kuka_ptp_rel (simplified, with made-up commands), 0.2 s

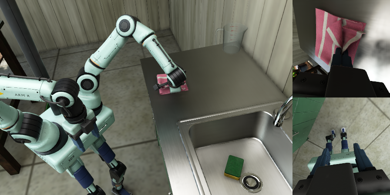R joints -31 0 0 111 -20 76 36, 275 -99 1092, 0 0 -100, 0 -100 0, 59. L joints 42 25 33 105 -65 86 62, 278 438 935, -42 49 -76, 50 -58 -65, 5. Torso joints 329. Camera 792 -337 1733, -50 54 -68, 80 59 -12

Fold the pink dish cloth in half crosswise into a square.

L: PTP_REL {A1 2.16, A2 -2.34, A3 1.14, A4 0.82, A5 2.42, A6 -4.07, A7 -1.86}
L: GRIP(20.3)
